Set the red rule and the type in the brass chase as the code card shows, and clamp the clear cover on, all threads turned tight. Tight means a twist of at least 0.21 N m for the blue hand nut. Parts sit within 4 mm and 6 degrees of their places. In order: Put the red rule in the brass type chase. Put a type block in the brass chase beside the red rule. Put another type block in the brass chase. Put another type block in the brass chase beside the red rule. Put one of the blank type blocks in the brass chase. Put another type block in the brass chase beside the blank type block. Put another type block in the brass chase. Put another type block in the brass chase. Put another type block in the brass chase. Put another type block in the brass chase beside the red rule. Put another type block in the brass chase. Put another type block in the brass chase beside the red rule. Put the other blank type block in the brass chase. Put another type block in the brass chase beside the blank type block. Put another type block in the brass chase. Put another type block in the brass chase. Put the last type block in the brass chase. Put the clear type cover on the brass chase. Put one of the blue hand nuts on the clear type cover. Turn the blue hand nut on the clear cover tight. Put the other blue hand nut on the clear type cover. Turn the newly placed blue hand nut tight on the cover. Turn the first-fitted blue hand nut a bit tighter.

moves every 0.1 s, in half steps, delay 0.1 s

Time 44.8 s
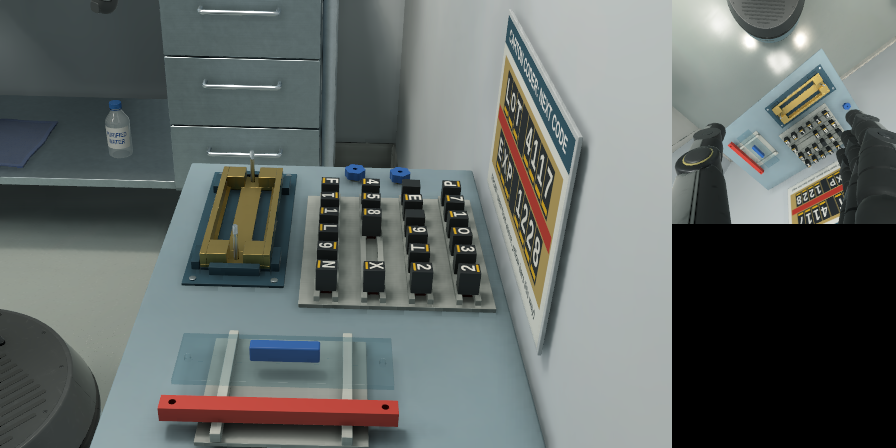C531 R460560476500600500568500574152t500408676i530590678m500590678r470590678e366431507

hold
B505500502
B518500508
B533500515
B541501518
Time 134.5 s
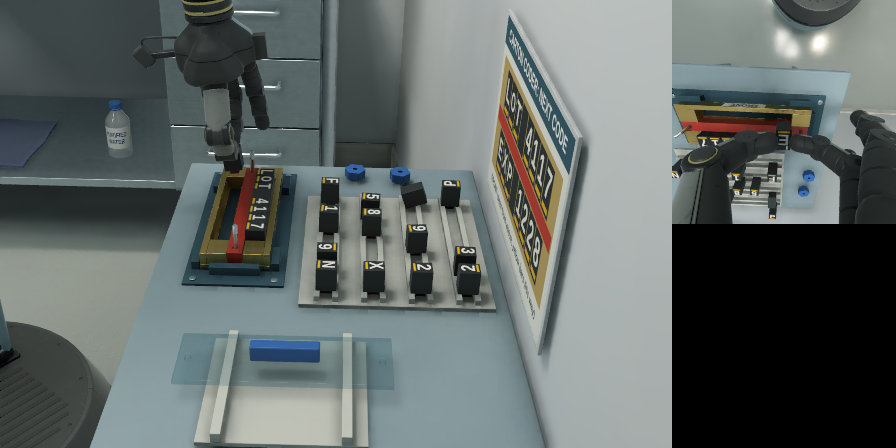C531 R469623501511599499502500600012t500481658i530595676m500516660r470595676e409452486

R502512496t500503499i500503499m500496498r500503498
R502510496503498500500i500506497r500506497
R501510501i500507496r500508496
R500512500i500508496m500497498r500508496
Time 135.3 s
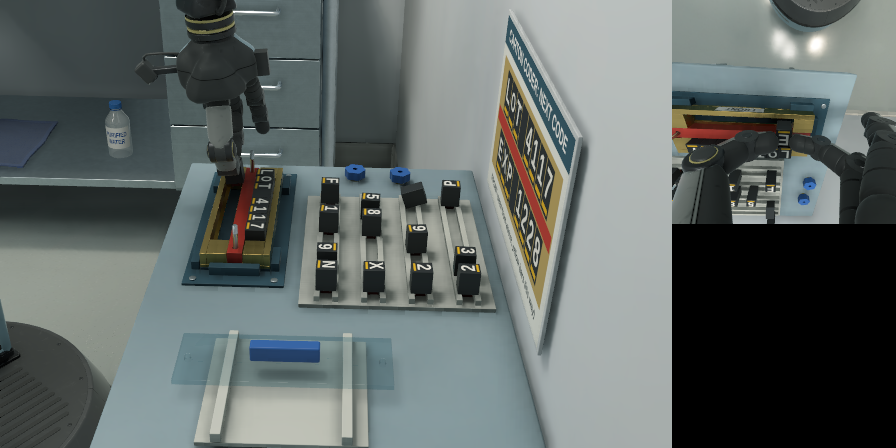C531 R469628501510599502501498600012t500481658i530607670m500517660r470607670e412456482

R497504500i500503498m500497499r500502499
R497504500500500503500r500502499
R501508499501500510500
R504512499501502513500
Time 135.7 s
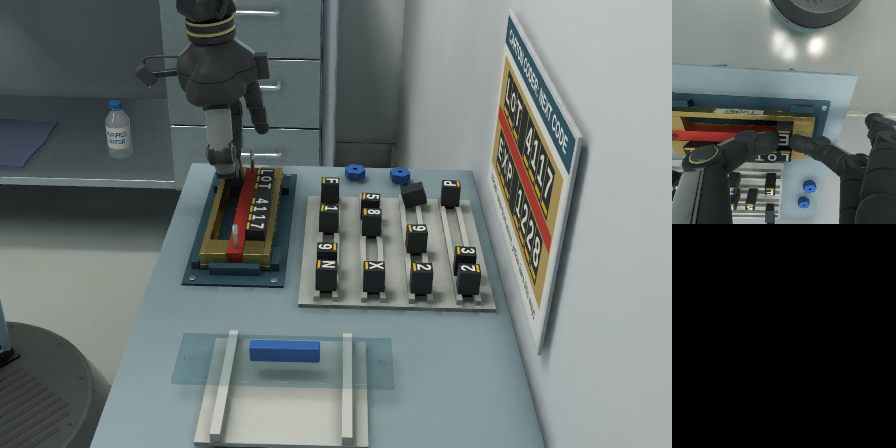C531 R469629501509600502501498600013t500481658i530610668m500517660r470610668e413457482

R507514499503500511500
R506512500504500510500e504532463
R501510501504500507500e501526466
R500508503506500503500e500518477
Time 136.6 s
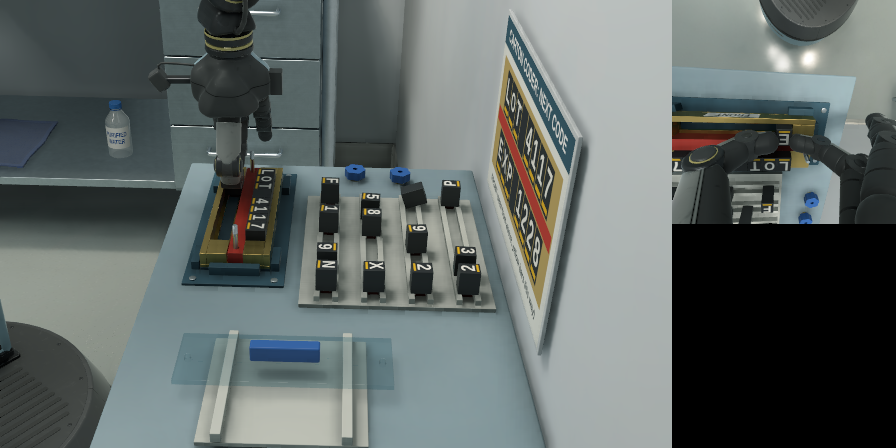C531 R470632502500600506501494600013t500481658i530610668m500517660r470611668e414466472

R500496500t500499500i500499500m500501500
R500490500i500499501
R501472499t500498500
R506452492t500498500i500506496m500502500r500506496
R525448465i500510493r500510493
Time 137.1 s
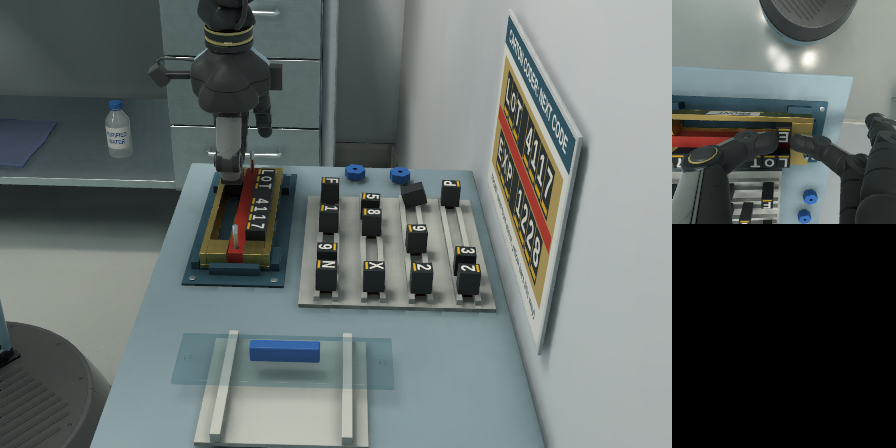C531 R470630502500600506501494600014t500480658i530610668m500518660r470611668e412464472

R551458437499500501500i500511491r500511492
R570478414497502503500i500509493r500508493
R576494405496502501500i500506495
R577500404r500504496
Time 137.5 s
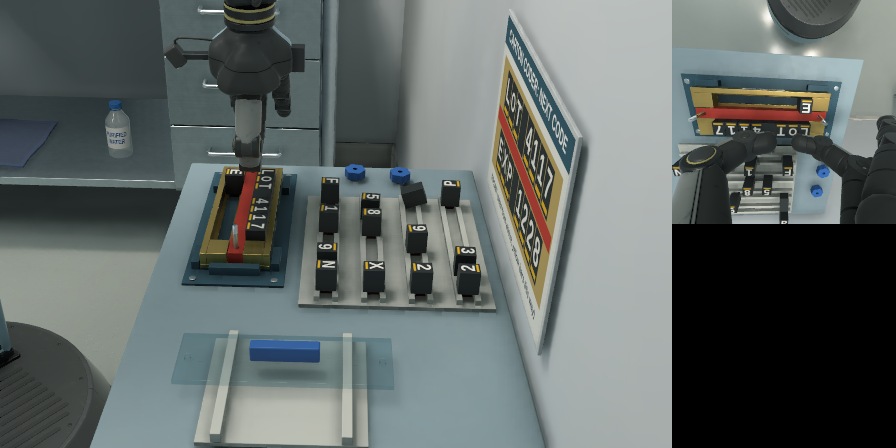C531 R479621490499600505501495600017t500479658i530621660m500519660r470621660e407464466

R578500403496500498500r500503497
R578500403494500500500r500503497
R578502405494500500500
R577502407494500500500r500503497e525560476
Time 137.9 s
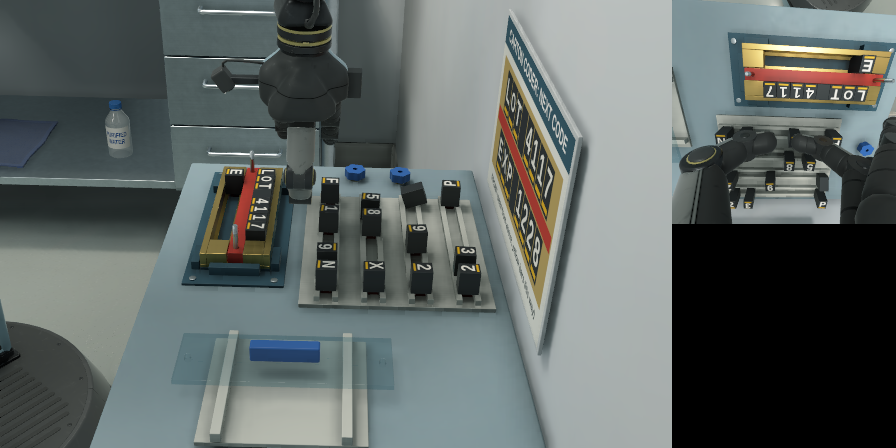C531 R495621470498600503502497600017t500479658i530624658m500519660r470619662e411475459

R573502411r500506494
R564506422494502500500
R551514437
R532524464
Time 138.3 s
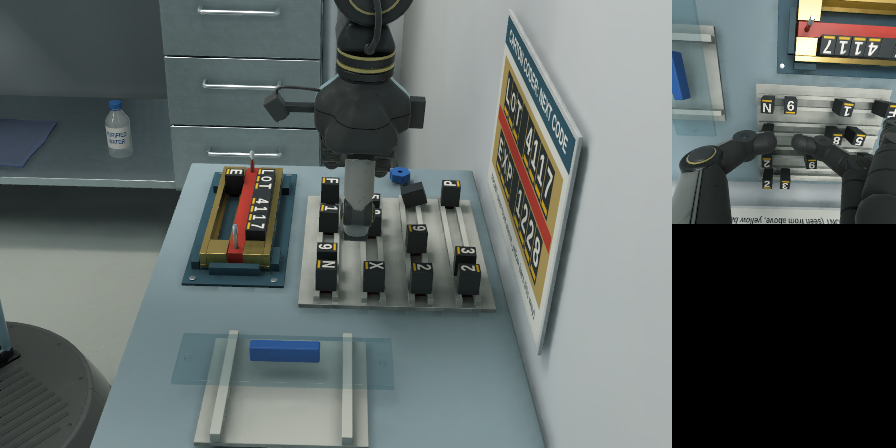C531 R510621451497600501502499600017t500479658i530624658m500519660r470618662e416488454

R514528483
R503518497
hold
R499500501
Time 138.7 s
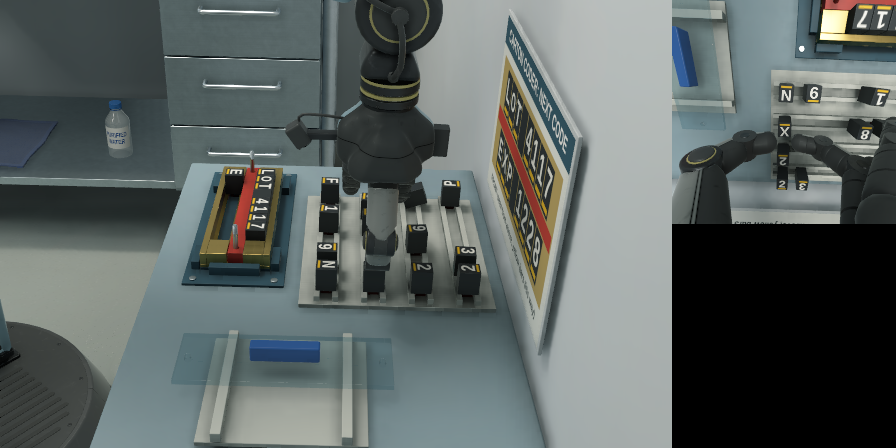C531 R515626446498600500502501600017t500479658i530624658m500519660r470619662e420494454

hold
R500502500
R500512500499498499500
R500522500499496499500
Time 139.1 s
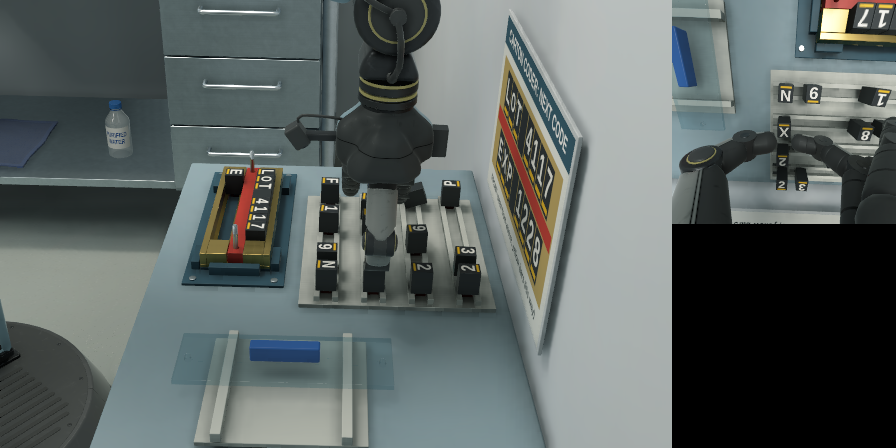C531 R515626446498600499502501600017t500479658i530624658m500519660r470619662e420494454

R500526500
R501522499
R500514500
R500508500
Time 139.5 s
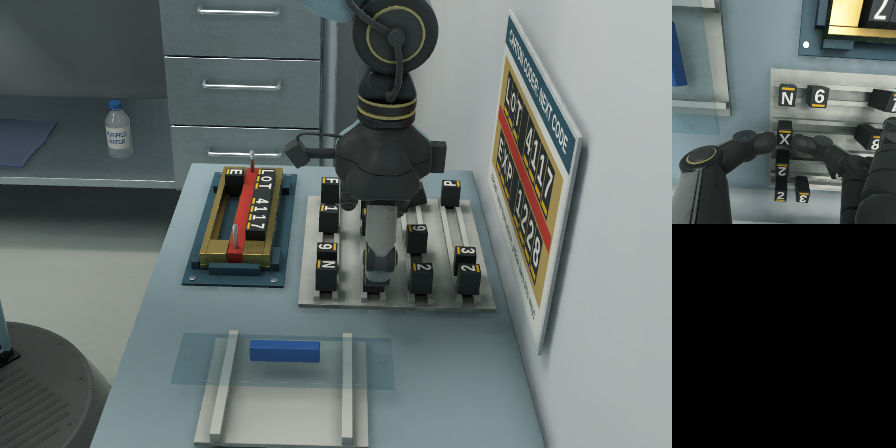C531 R515631446499600499501501600017t500479658i530624658m500519660r470619662e421497454

hold
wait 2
Rt500504500m500496500
R500502500t500505500m500495500
Rm500495500
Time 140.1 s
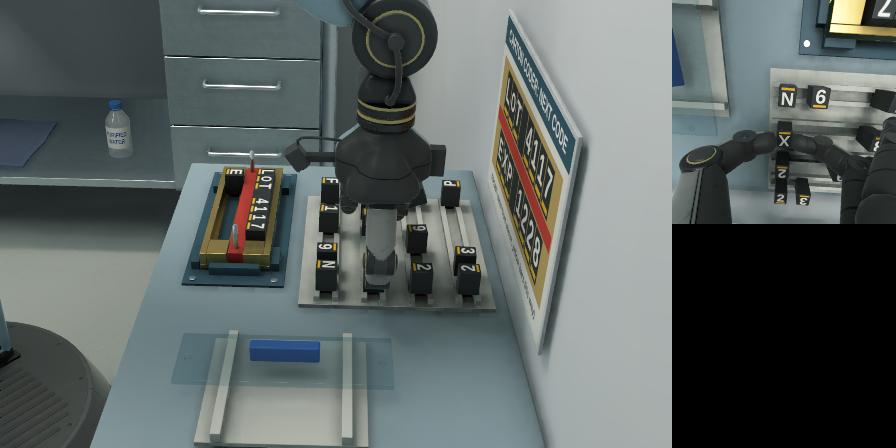C531 R515632446499600498501502600016t500479658i530624658m500519660r470619662e421497454

R499504501t500500499m500498499
R499504501t500501498i500498501m500495497r500504496
R499498501t500502498i500495504m500494497r500501499
R500480500i500493506r500499501
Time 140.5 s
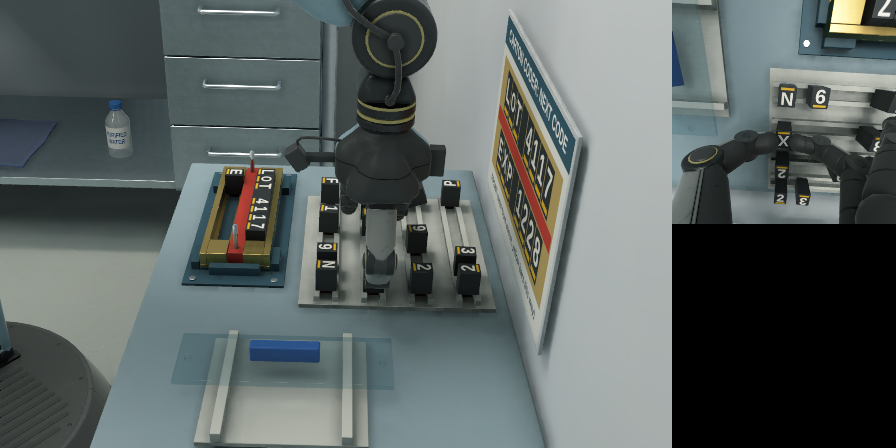C531 R515632446499600498501502600013t500481658i530623659m500517660r470618662e421497454

R497456503i500492506r500499501
R484432518501500499500t500504498i500492506m500494497r500498501
R465422536502500496500t500505498i500492506m500493497r500497502
R441444562500500494500i500492505r500495503e452414510
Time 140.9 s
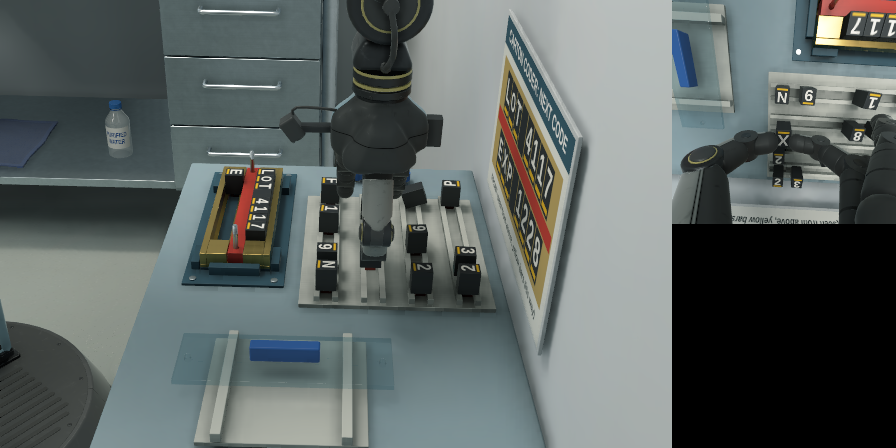C531 R513622448500600499501501600012t500480658i530614665m500516660r470615665e418491455

R422476583502500496500t500506497i500492505m500492496r500492505
R415498593502500496500i500492505r500492505
R413500592502502496500i500492505r500492505
R413498594502500496500i500492504r500492505
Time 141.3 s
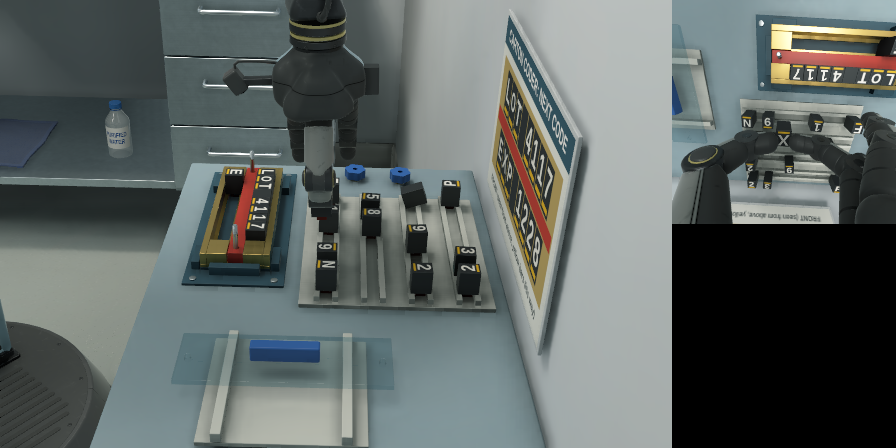C531 R497617465504600498501501600012t500481658i530605671m500516660r470607670e409473459

R412500593502500496500r500492504
R415500593503500494500
R419500589503500494500i500496502r500496502
R428508575502500496500r500496502
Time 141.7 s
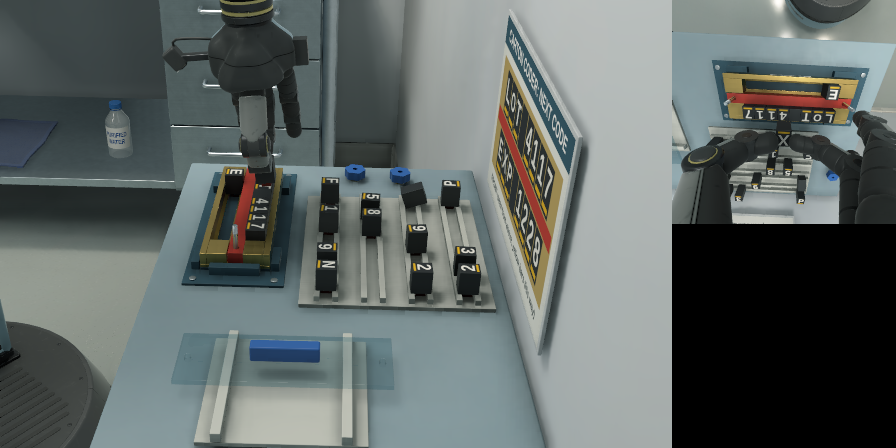C531 R479617485509600499501501600012t500481658i530598675m500516660r470599675e404459469

R444518560
R468528536
R488530514
R496522501
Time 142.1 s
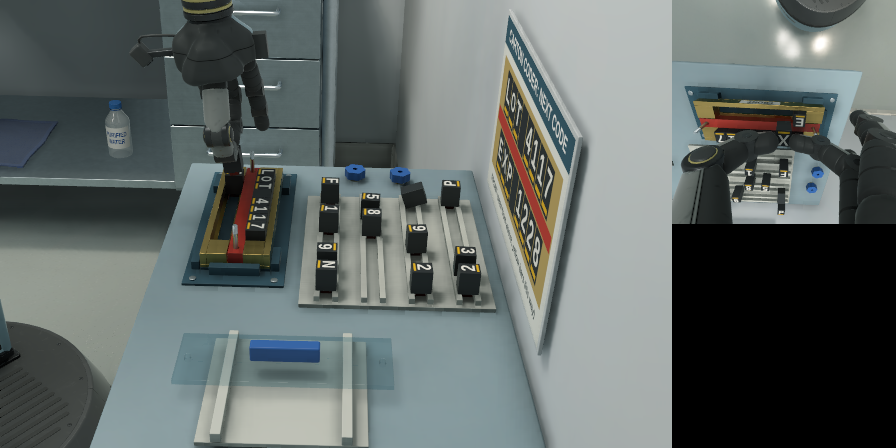C531 R469621495510599499502501600012t500481658i530595677m500516660r470596676e405452480

R500508500500500500500
hold
hold
Rt500505497m500493496r500499500
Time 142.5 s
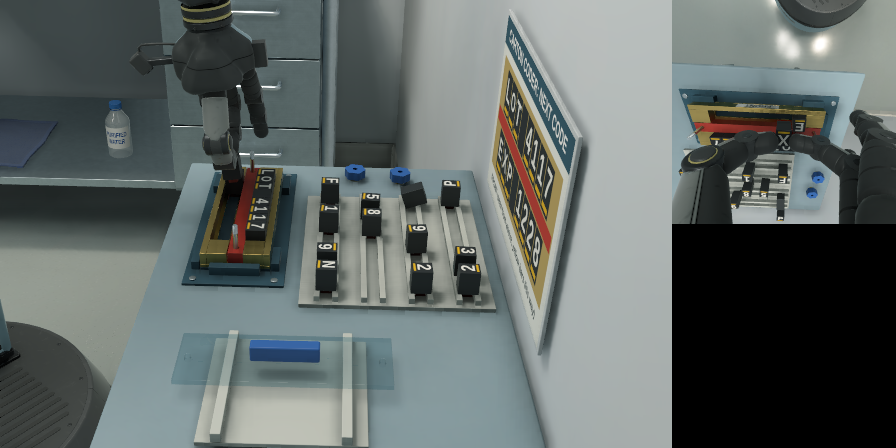C531 R469623496510599499502501600012t500481658i530595677m500516660r470595676e407454480

R500504500501500499500t500504498m500494497
R499508501503500500500i500502499m500495498r500501499
R499512499503498500500t500503498i500504498m500496498r500505498
R499512499i500507496r500507497
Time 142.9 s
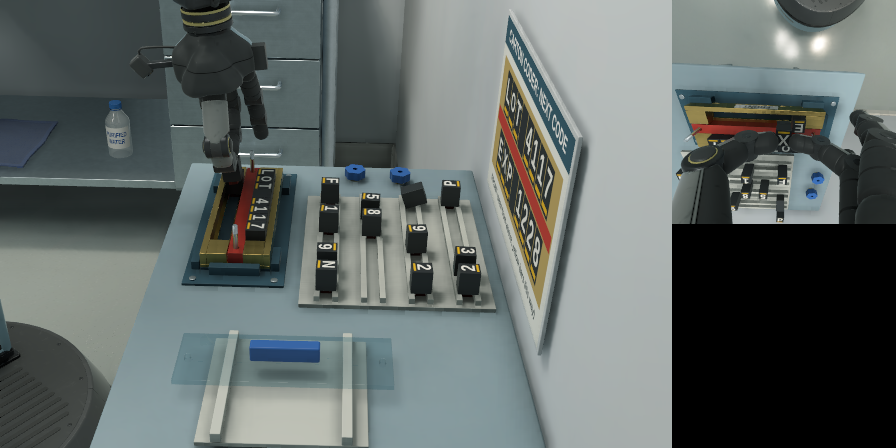C531 R469624496510599500502499600012t500481658i530595676m500516660r470595676e408455480

R499512501i500508496r500508496
R499512501t500502499i500509495m500497499r500508496
R500510500i500508496r500507496
R500510500i500506496r500506496
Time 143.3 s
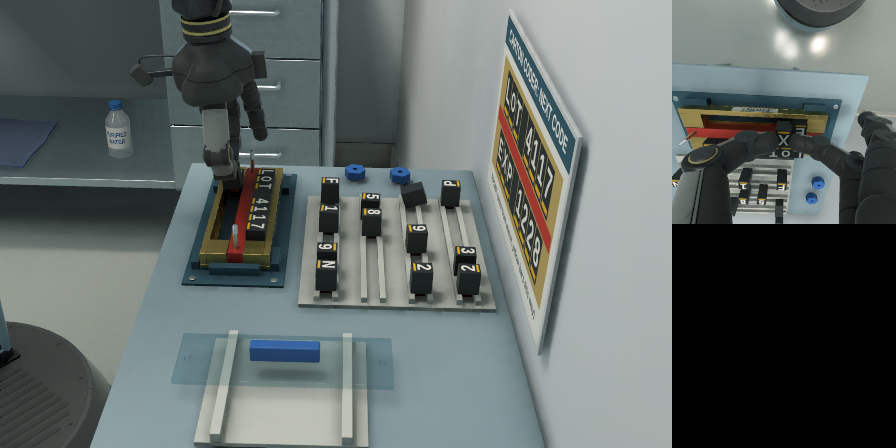C531 R469627496510599501501499600012t500481658i530604672m500516661r470604672e409456479

R499506501i500505497r500505497
R497504500r500504497
R499504499500500506500i500503498r500503498
R503508500500500511500e503524469
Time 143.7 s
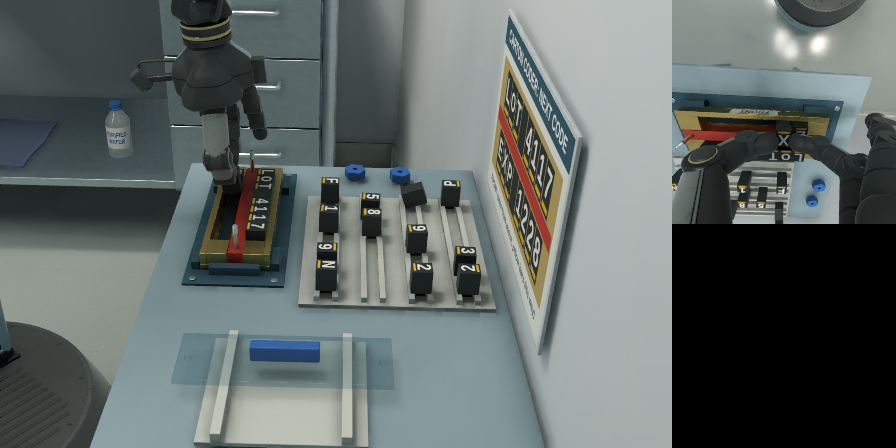C531 R468628496510599501501499600012t500481658i530610668m500516661r470610668e410457479

R507510499503500514500i500502499r500502499e505532459
R506508497504500513500e502532459
R504506502505502509500e501524469
R500506506504502504500
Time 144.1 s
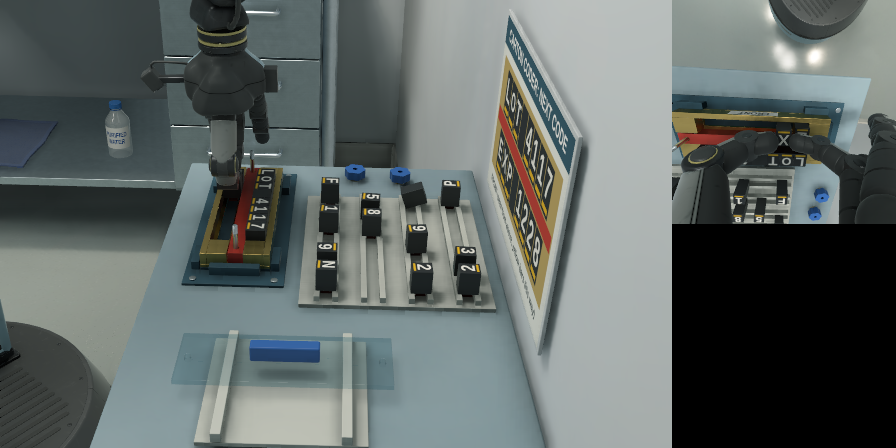C531 R469630496501600503501497600012t500481658i530612667m500516661r470612667e411463472

R500506508504500502500
hold
R500500500
hold
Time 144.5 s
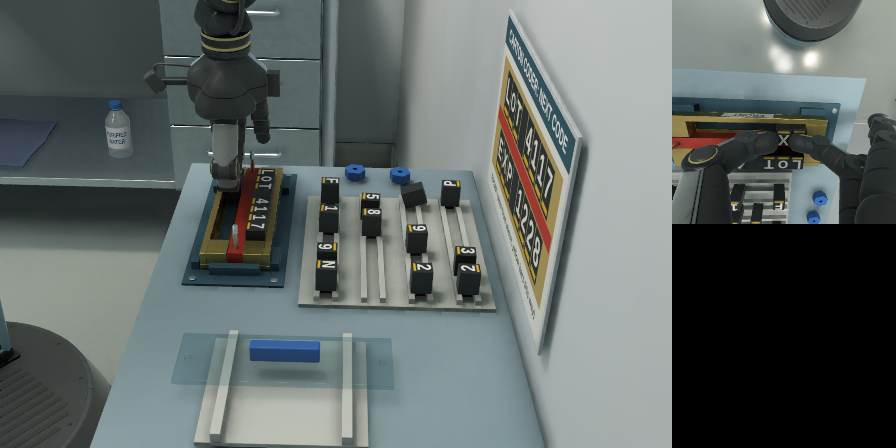C531 R469631497500600505501495600012t500481658i530612667m500516661r470612667e411465470

hold
Rt500501499m500498499
R500498500t500501500m500499500
R500496500t500499500m500501500
R500490500
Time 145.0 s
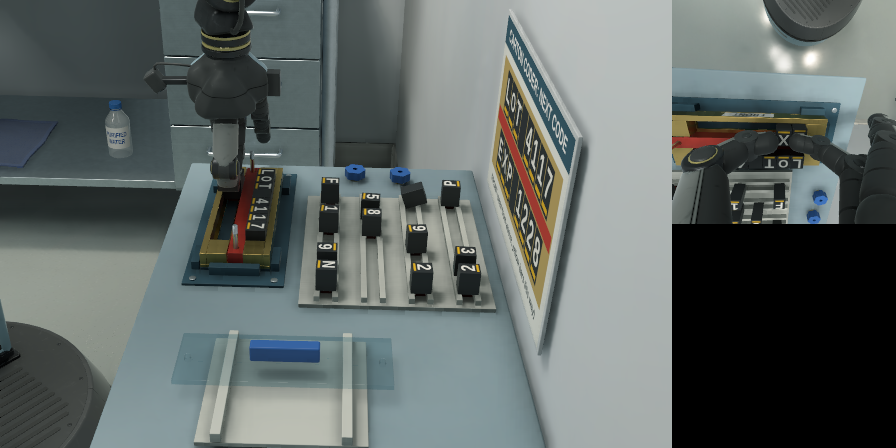C531 R469631497500600505501495600013t500481658i530612667m500517661r470612667e411465470

R501470499t500498500m500502500
R511452500t500498500i500505496m500503500r500505496
R548452501499498496500i500508493r500509493
R588466499497498494500i500510492r500510492
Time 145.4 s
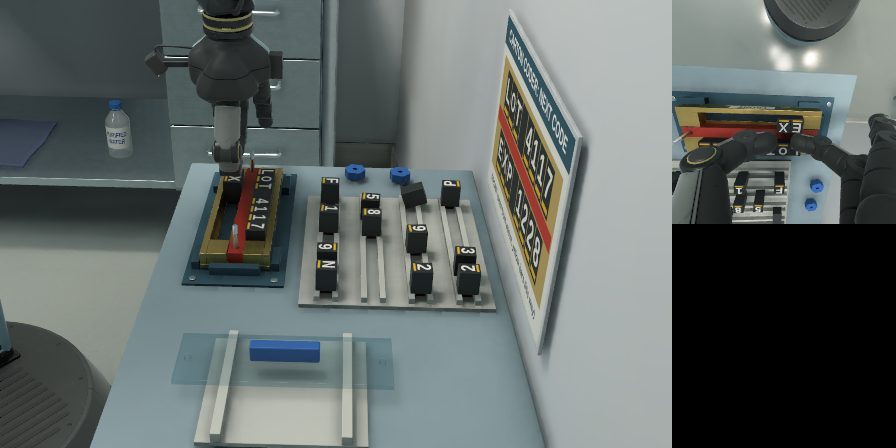C531 R471624497500600505501495600016t500479658i530614665m500519661r470614665e408462470

R616484500497498494500i500508494r500508494
R623496498499500493500i500505496m500500499r500505496
R623500498497500491500i500502498
R625500497497498491500i500501499
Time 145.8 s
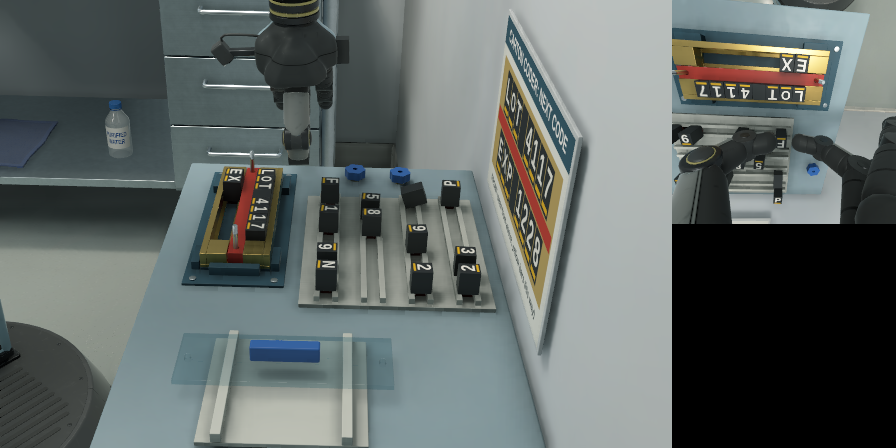C531 R495621496504600504500496600018t500479658i530623658m500520660r470624658e414467471

R626500498496498490500
R626502498497498489500
R623500498497500489500
R617502498497500491500
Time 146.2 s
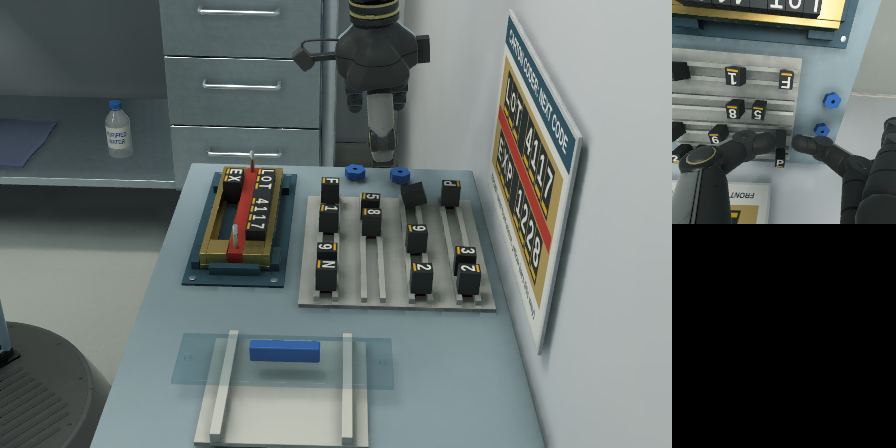C531 R521620496510599502499498600018t500479658i530625657m500519660r470624657e425478473

R603508501497498491500e546562517
R582518502497498491500e539556515
R548526498e527540510
R521530499e515526507
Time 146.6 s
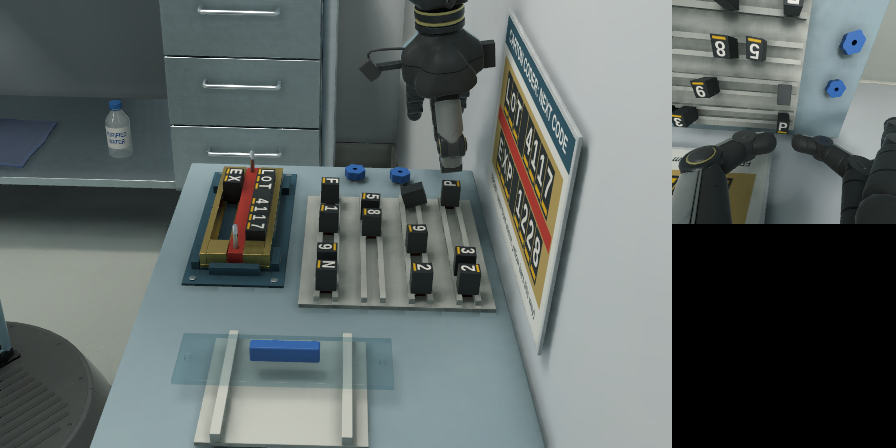C531 R541623496514599501498499600018t500479658i530625657m500519660r470624657e435492476

R504520499e506510503
Re500502500
hold
hold
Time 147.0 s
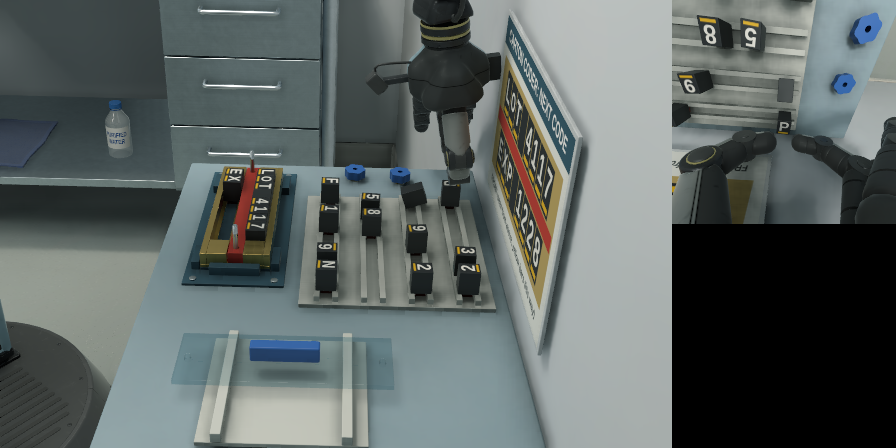C531 R543626496515599501498500600018t500479658i530625657m500519660r470624657e437495477

R499512499
R499522499
R499526499
R500520500
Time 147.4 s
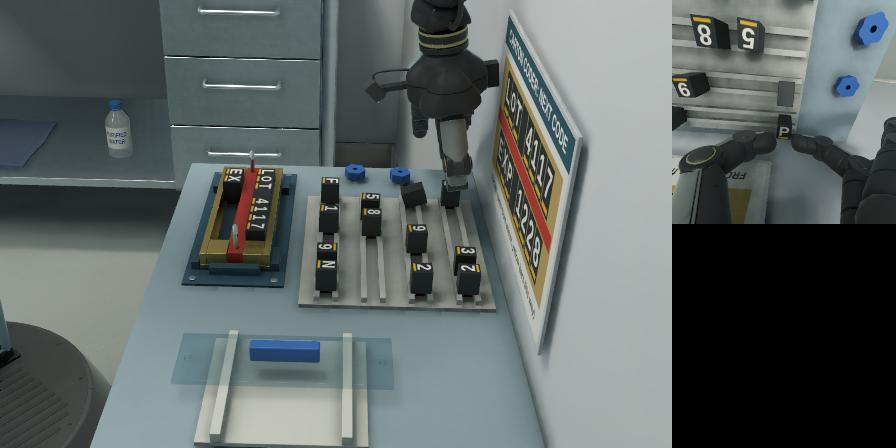C531 R543629496515599501498500600018t500479658i530625657m500519660r470624657e437496477

R500514500
R500508500
hold
hold
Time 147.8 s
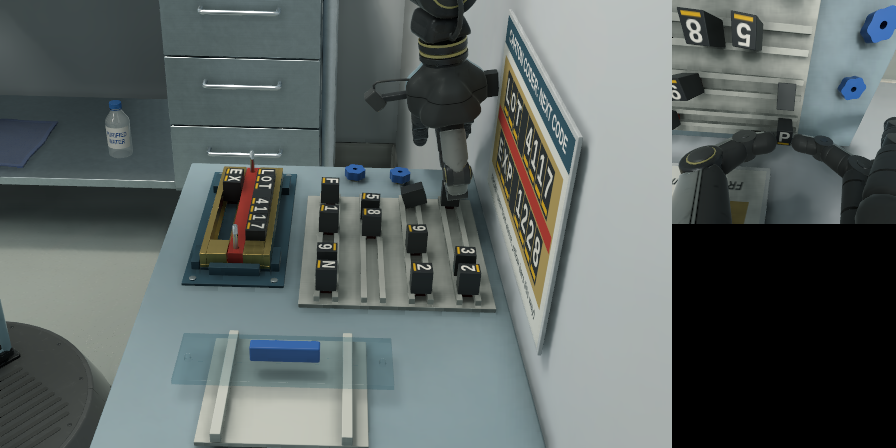C531 R543632496515599501498500600018t500479658i530625657m500519660r470624657e438498477

hold
R500502500t500504500m500497500
Rt500505500m500495500
R499504499
Rt500500499m500499500
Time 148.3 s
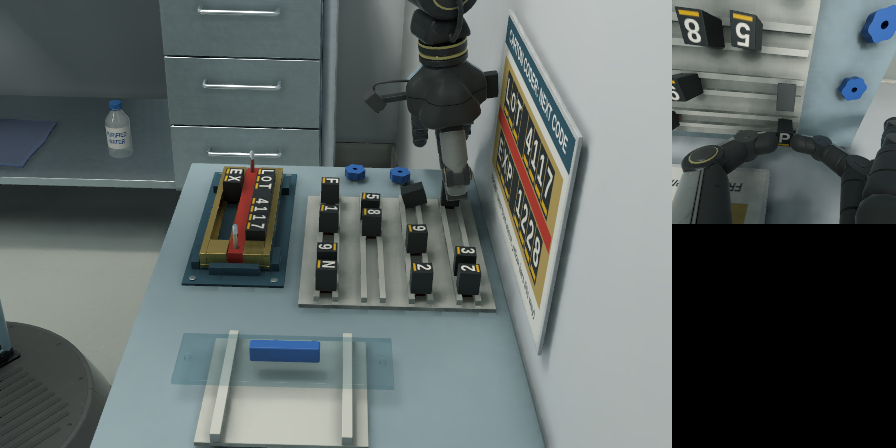C531 R543632496515599501498500600014t500481658i530625657m500518660r470624657e438499477

Rt500501498i500498502m500496498r500499501
R500498500t500502498i500494505m500495497r500496503
R499476501i500493506r500494505
R494452500500502500500i500493506r500494505
R472428494501520501500t500504498i500492506m500495498r500492506
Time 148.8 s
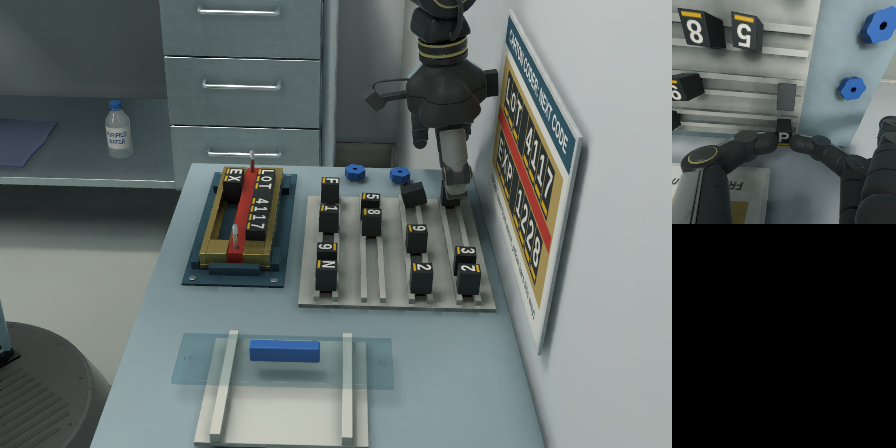C531 R543631496515599501498500600013t500481658i530620661m500517659r470621660e438497477

R444422485506542503500i500492506m500494498r500492506
R411446477510564504500m500494497r500492506
R389480471511580506500t500505498i500492505m500493497r500492505
R378498468511592509500i500493505r500492505
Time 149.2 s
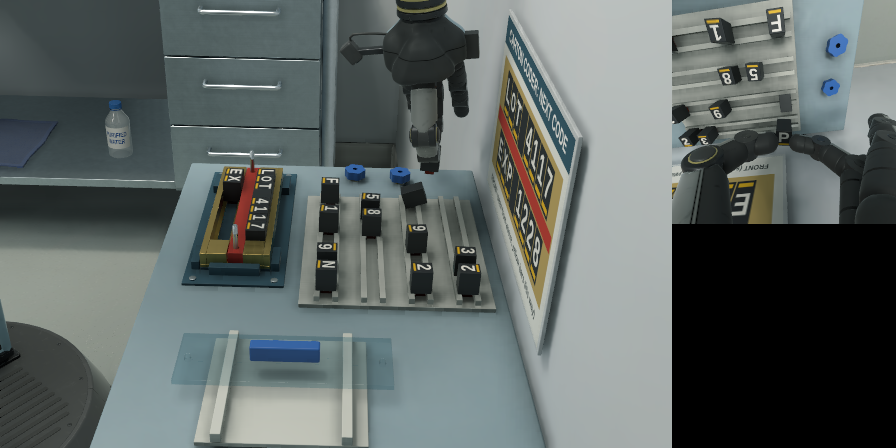C531 R532617493514599500525496597013t500481658i530612667m500517660r470612667e429481478

R376498469511596509500i500493504r500492505e453428512
R387498472511602509500i500495503r500492504
R404500475510606510500t500505497i500498501
R424500481508608509500i500497501r500495502
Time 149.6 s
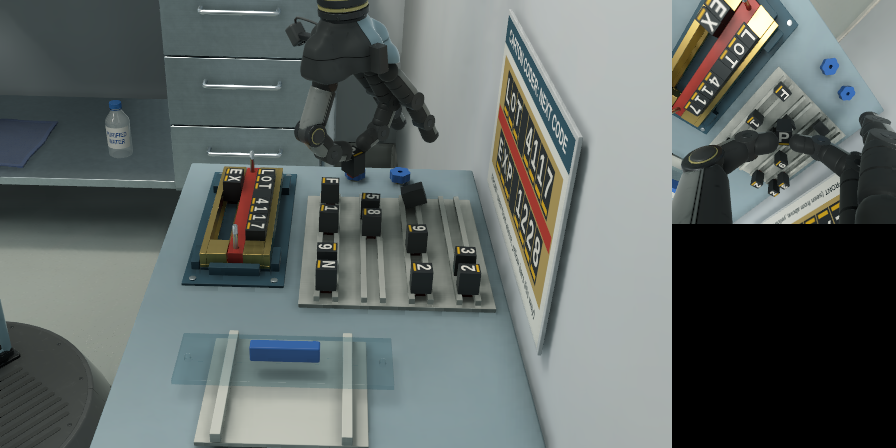C531 R506617486509600500582492557012t500481658i530604673m500517660r470603673e420465481

R435500485505608509500m500492496r500495502
R437500483504608510500
R438500485504608510500i500495502r500496502
R438500485503610509500
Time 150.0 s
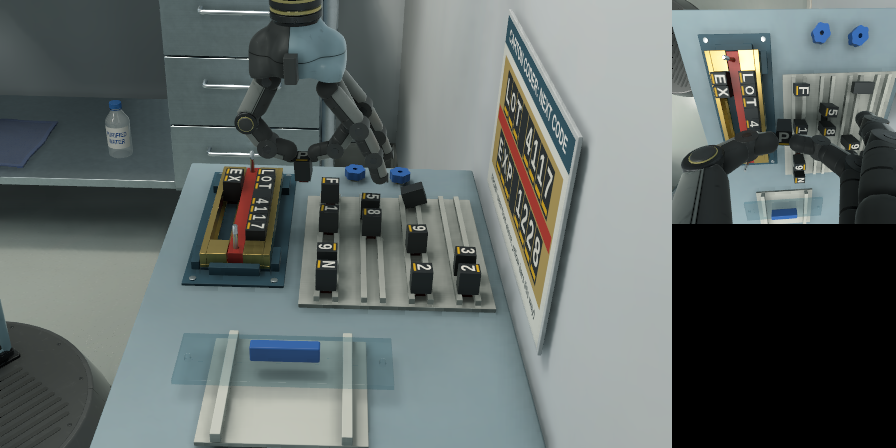C531 R491617483503600500598497481012t500481658i530601674m500517660r470596675e418458490

R438498485500608508500i500495502
R438498485497606508500
R439500486497604508500
R445506486496594507500
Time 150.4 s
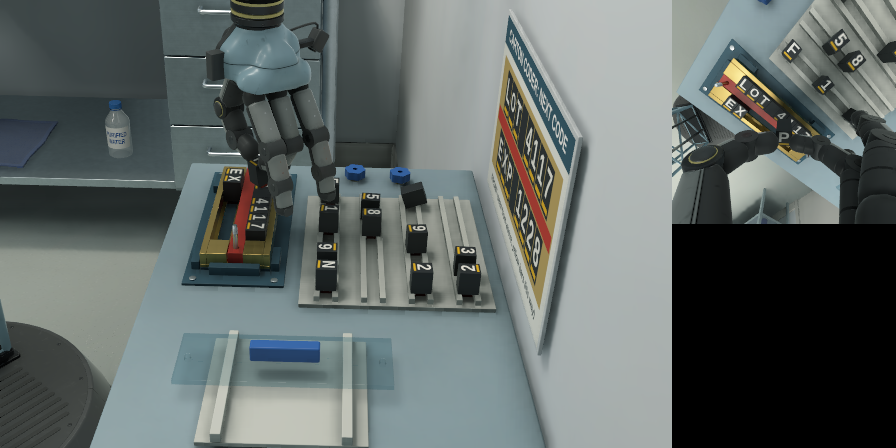C531 R478617479497600500555502416012t500481658i530596676m500517660r470594676e417453500

R455514488496580507500
R472526494497550506500
R489532497497520503500
R496524498499504501500
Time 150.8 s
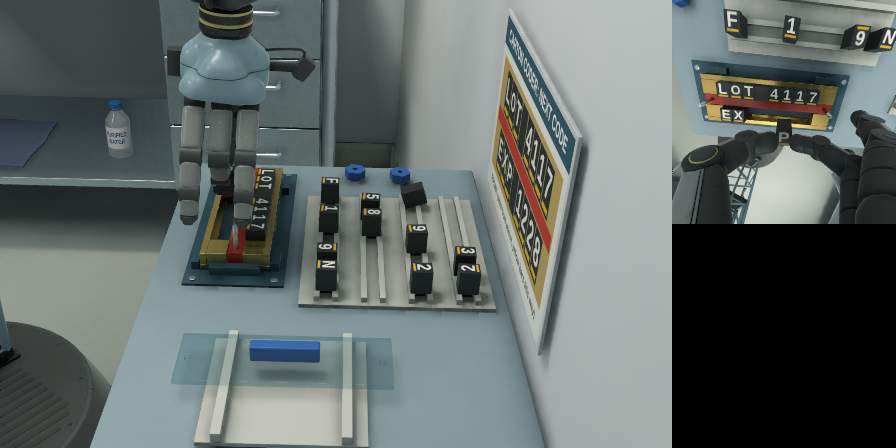C531 R469620477493600501500501400012t500481658i530595676m500517660r470594676e419453506

R500510500
R500500500
hold
R500500500m500493497
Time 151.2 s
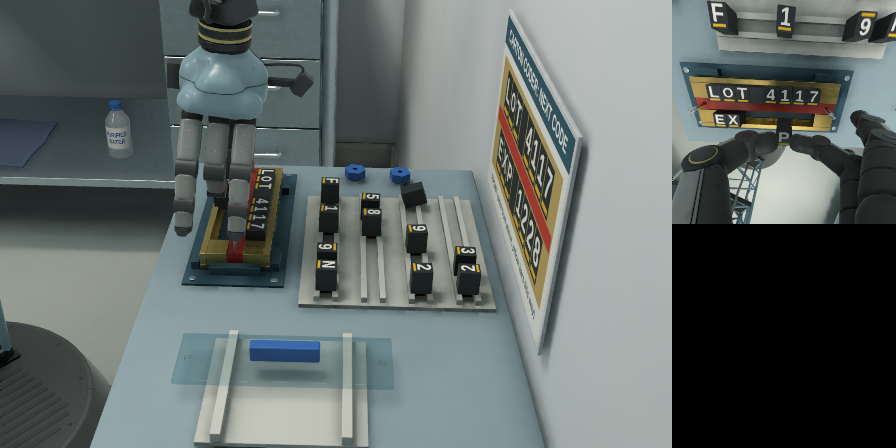C531 R468623477493600500498500400012t500481658i530595676m500517660r470594676e421455506

R500504500t500504498m500494498
R499508499t500503498i500501500m500495498r500502499
R500512497i500503499m500496498r500504498
R500512497i500506497r500507497
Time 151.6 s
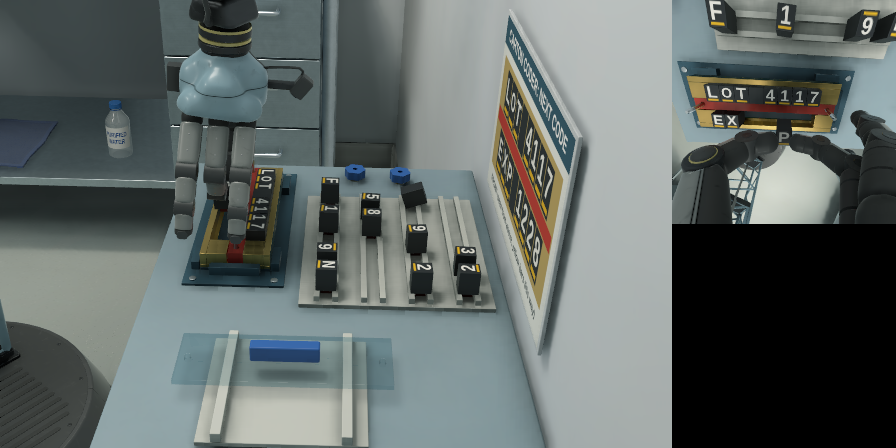C531 R468624477493600500499500400012t500481658i530596676m500517660r470595676e422456505

R500512500i500507496m500497498r500508496
R500512500t500502499i500508496r500508496
R500510500i500507496r500507496
R500510500i500506497r500506496
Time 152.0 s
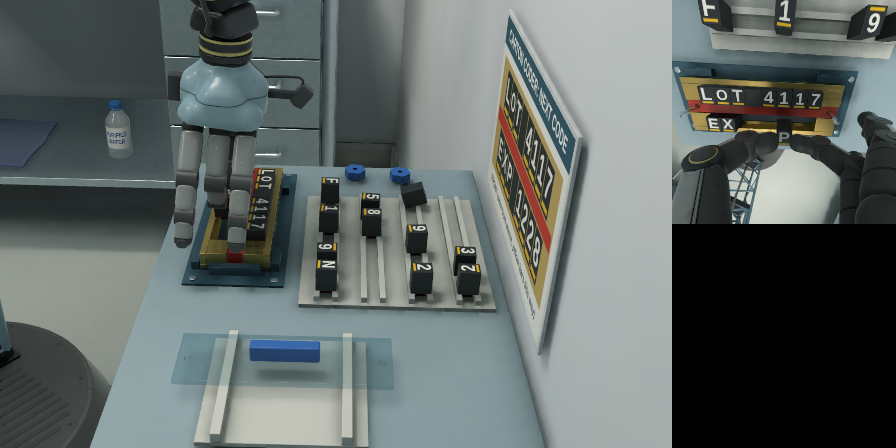C531 R468627477493600500499500400013t500481658i530604672m500517660r470604672e423457505

R499508499i500505497m500497499r500505497
R497506500r500504497
R497504500
R500506500500500506500i500502498r500502498
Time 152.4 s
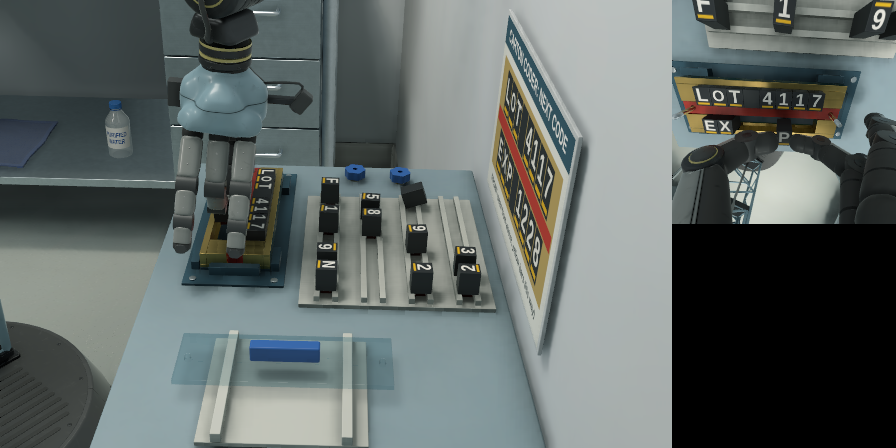C531 R468628477493600500499500400013t500481658i530609669m500517660r470609668e424458504

R503508500500500511500r500502499
R506512500498500513500i500502499
R504512499498500513500i500502499
R503510500500500508500
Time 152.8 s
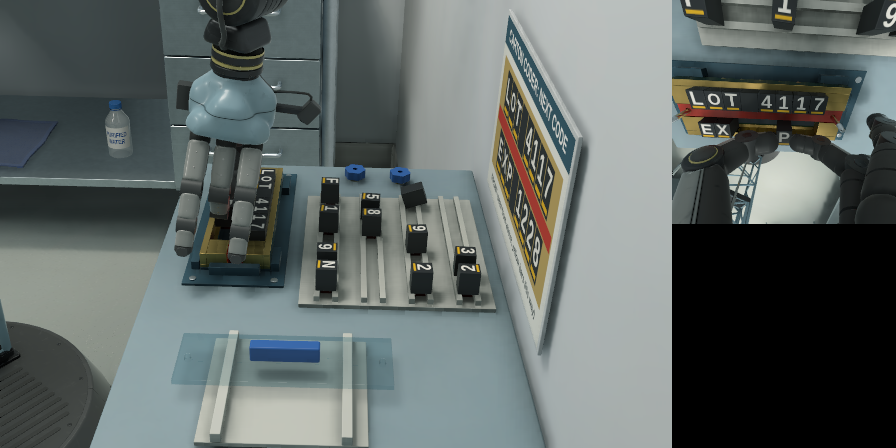C531 R469630476486599500499500400013t500481658i530612667m500517660r470612667e428462506

R503510500500500506500
R500508500
R500504500500500500500
hold
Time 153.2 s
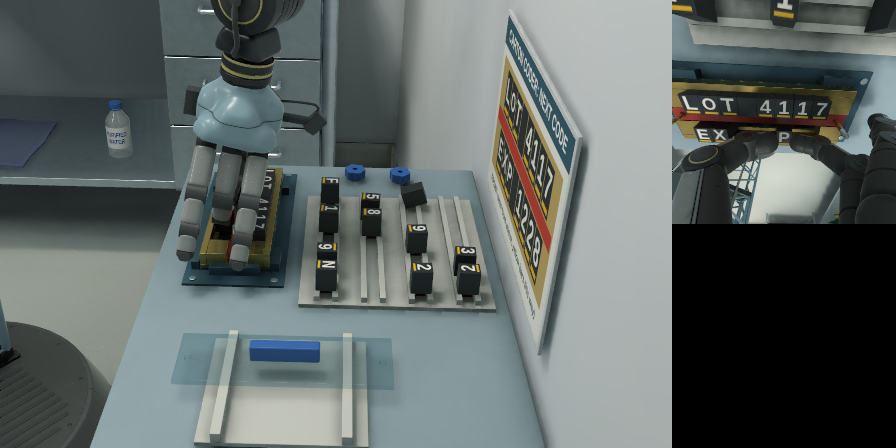C531 R469632477482598500499500400013t500481658i530612667m500517660r470612667e431465507

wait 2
Rt500501499m500498499
R499498499t500501500m500499500
R499494499t500499500m500501500
R500488500
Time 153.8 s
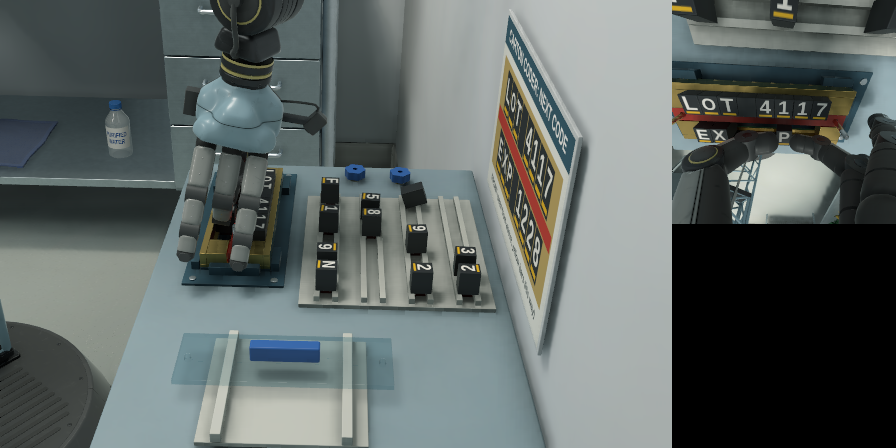C531 R469632477482598500499500400013t500481658i530612667m500517660r470612667e431465507

R501468501t500498500m500502500e482480501
R510450504499508499500t500496500i500504497m500503500r500504497e476470509
R545448515494536497500i500508494m500504500r500508494e492480532
R586460529490566493500i500510493r500510492
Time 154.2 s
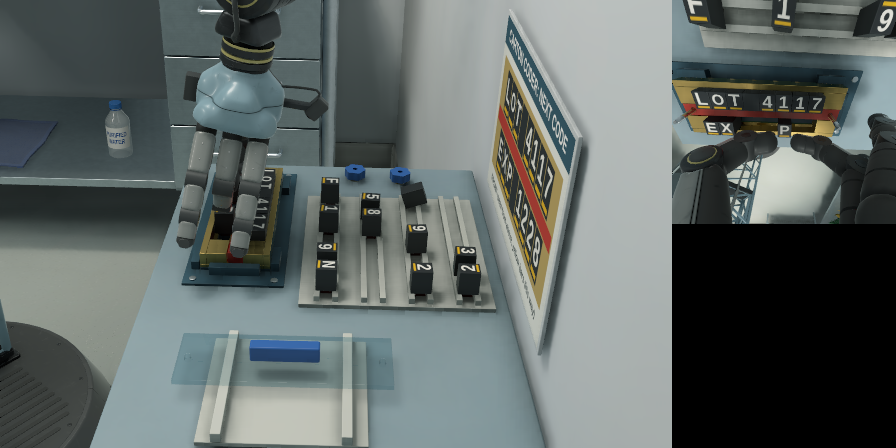C531 R470626477483599500497499400016t500479658i530613666m500518660r470612667e427461508

R614480538489584491500i500508494r500509493
R618494536489588491500i500505496r500506495
R615500536489588491500i500502498
R615500536490588490500i500502498
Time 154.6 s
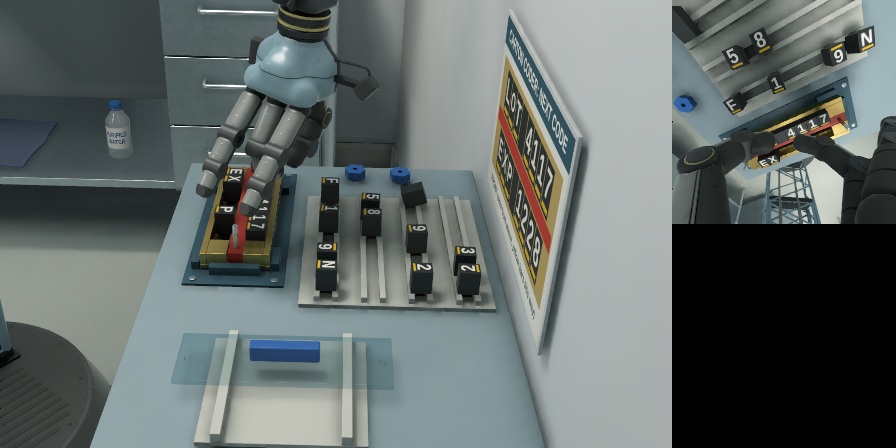C531 R490621483488599501444494417021t500477658i530623659m500521660r470623659e433465520

R611500538493586490500r500501499
R608500535495586489500
R603504532496580490500
R591510529496570490500
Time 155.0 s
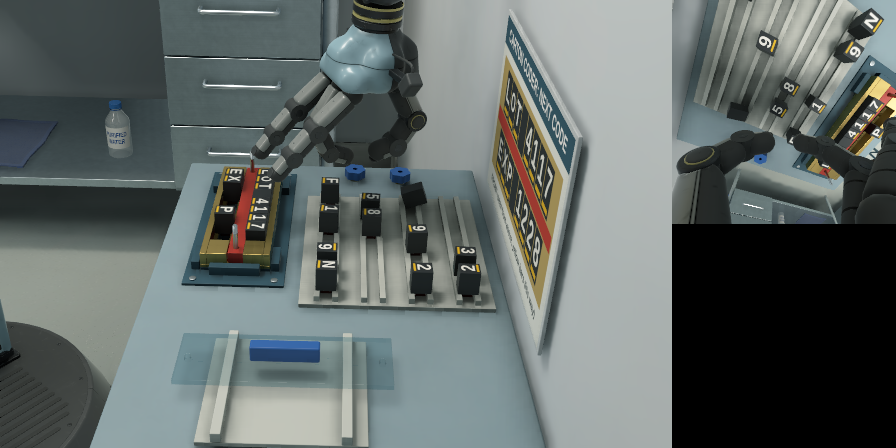C531 R514621491494600501406495468022t500477658i530624657m500522660r470624657e442477533

R566520520499552493500
R534530509499528496500
R508528500
R499516499
